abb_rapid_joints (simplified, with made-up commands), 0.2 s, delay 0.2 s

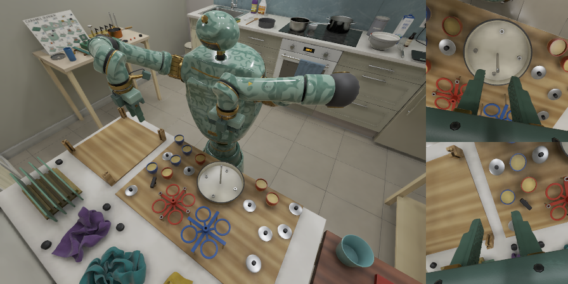R joints 132 35 -98 96 -101 125 -151, 449 -163 320, -9 1 -100, 20 98 -1, 38. L joints 143 42 -109 124 154 -99 103, 361 156 266, 0 0 -100, 4 100 0, 32. Torso joints 297. Base. Camera 808 335 773, -60 -31 -74, -46 89 0
T_ROB_R: MoveAbsJ [132.3,35.4,-98.4,95.7,-100.9,124.9,-151.0], v10, fine, tool0;
T_ROB_R: g_MoveTo 38.0;
T_ROB_L: MoveAbsJ [143.3,41.5,-109.2,124.3,154.2,-99.2,102.9], v10, fine, tool0;
T_ROB_L: g_MoveTo 32.0;
Set_torso [296.9];
Set_base [0.0,0.0,0.0];

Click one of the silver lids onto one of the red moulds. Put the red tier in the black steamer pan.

T_ROB_R: MoveAbsJ [119.7,25.5,-96.3,84.8,-99.9,117.2,-132.8], v300, fine, tool0;
T_ROB_L: MoveAbsJ [136.6,55.9,-113.3,125.1,144.1,-103.8,90.8], v300, fine, tool0;
Set_base [-0.1,0.0,0.0];
